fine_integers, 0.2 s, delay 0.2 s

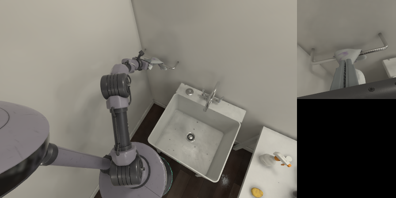R 668 312 1205, 74 1 -67, 1 -100 0, 2. Camera 106 -159 2093, 31 32 -89, 52 -84 -12
66785,31203,120461,-28669,-106,-12703,161

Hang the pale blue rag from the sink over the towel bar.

64417,31132,114074,-28779,-169,-12522,210
